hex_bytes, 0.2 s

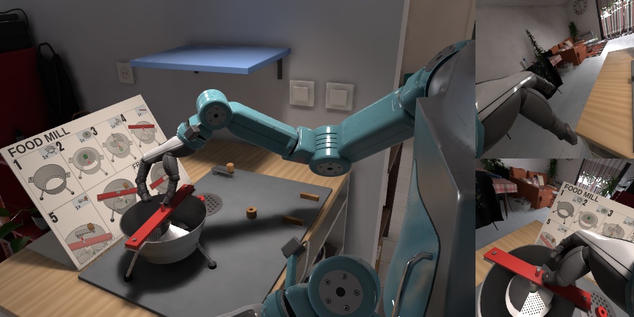R -194 404 675, -15 91 -38, -93 -1 36, 35, tips 15 22 125, 21 71 126, 4 72 125. L -74 435 308, -37 90 22, 89 27 38, 96, tips 15 12 123, 21 -106 124, 4 -106 125. Base. Camera 550, -2 43 90, 100 6 0

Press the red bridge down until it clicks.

7E57FB84E800800800A32800800800800800800800800800800800800800800800000800800800800800800800800800800800800
